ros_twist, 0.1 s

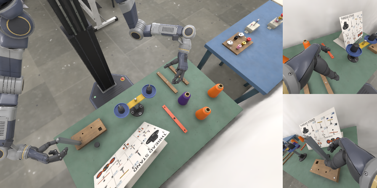R 420 -411 161, -1 88 -47, 100 1 0, 36, tips 15 21 124, 24 72 125, 6 72 125, -10 40 66, -21 39 60. L 454 273 203, -16 -59 -79, -96 26 0, 96, tips 15 11 124, 24 -103 125, 6 -104 125, -10 -40 66, -22 -39 60. Base. Camera 699 -112 900, -33 23 -92, 61 79 -1

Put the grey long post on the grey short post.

right_twist: {linear: {x: -0.001, y: 0.013, z: -0.009}, angular: {x: 0.00, y: 0.00, z: 0.00}}
right_gripper: {position: 0.035}
right_thumb: {thumb_x: 0.000, thumb_y: 0.000, thumb_z: 0.000}
right_index: {index_x: 0.000, index_y: 0.000, index_z: 0.000}
right_middle: {middle_x: 0.000, middle_y: 0.000, middle_z: 0.000}
right_ring: {ring_x: 0.000, ring_y: 0.000, ring_z: 0.000}
right_little: {little_x: 0.000, little_y: 0.000, little_z: 0.000}
left_twist: {linear: {x: 0.000, y: 0.000, z: 0.000}, angular: {x: 0.00, y: 0.00, z: 0.00}}
left_gripper: {position: 0.096}
left_thumb: {thumb_x: 0.000, thumb_y: 0.000, thumb_z: 0.000}
left_index: {index_x: 0.000, index_y: 0.000, index_z: 0.000}
left_middle: {middle_x: 0.000, middle_y: 0.000, middle_z: 0.000}
left_ring: {ring_x: 0.000, ring_y: 0.000, ring_z: 0.000}
left_little: {little_x: 0.000, little_y: 0.000, little_z: 0.000}
cmd_vel: {linear: {x: 0.000, y: 0.000}, angular: {z: 0.00}}
